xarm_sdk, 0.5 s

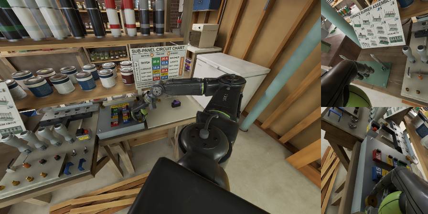R 371 -393 910, 1 1 -100, 89 45 1, 9, tips 15 30 124, 16 63 125, 6 44 70, -10 41 62, -22 41 56. L 574 137 1145, 0 0 -100, -100 0 0, 96, tips 15 12 123, 21 -106 124, 4 -106 125, -13 -107 122, -28 -104 102. Base. Head -61 40. Camera 63 -77 1360, 37 -67 -64, -88 -48 0
right.set_servo_cartesian([371.2, -393.1, 910.3, 179.5, -0.1, 117.0])
right.set_gripper_position(76)
right.move_thumb(14.8, 30.4, 124.2)
right.move_index(16.5, 63.5, 124.9)
right.move_middle(6.4, 44.5, 69.8)
right.move_ring(-10.1, 41.2, 61.8)
right.move_little(-21.8, 40.7, 55.8)
left.set_servo_cartesian([574.2, 137.2, 1145.4, 179.8, 0.0, -89.9])
left.set_gripper_position(850)
left.move_thumb(15.0, 12.0, 123.1)
left.move_index(21.1, -105.6, 124.2)
left.move_middle(4.0, -106.2, 125.3)
left.move_ring(-12.6, -106.9, 121.5)
left.move_little(-28.2, -104.4, 102.2)
base.move(0.0, 0.0, 0.0)
head.move(-61.1, 39.9)

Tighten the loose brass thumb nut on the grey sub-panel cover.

right.set_servo_cartesian([370.6, -392.6, 910.6, 179.5, -0.1, 117.0])
right.set_gripper_position(127)
right.move_thumb(8.7, 28.0, 123.9)
right.move_index(21.7, 68.5, 125.0)
right.move_middle(6.4, 44.4, 68.9)
right.move_ring(-10.2, 41.2, 62.0)
right.move_little(-21.3, 40.8, 55.4)
left.set_servo_cartesian([573.8, 137.3, 1145.6, 179.9, 0.0, -89.9])
base.move(-0.1, 0.1, 0.0)
